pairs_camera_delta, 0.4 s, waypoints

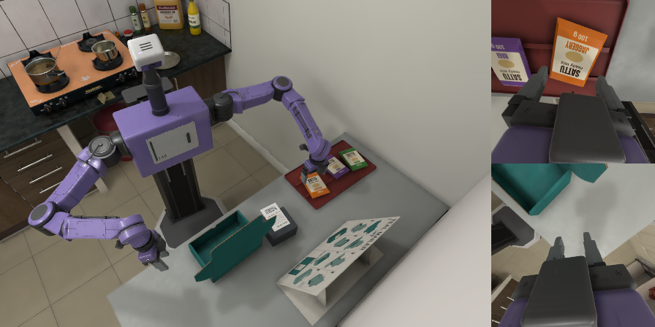R -277 329 1030, 26 67 70, 14 69 -71, 40. L 314 58 1411, 5 60 80, -89 39 -23, 94. Base. Camera 1215, -1 -62 -78

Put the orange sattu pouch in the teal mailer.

R: position x=+0 y=+0 z=+0 | L: position x=+9 y=+31 z=+39 rotation rx=-1.4 ry=-2.1 rz=+1.6 | base forward=+0 left=+0 turn_left=+0.0
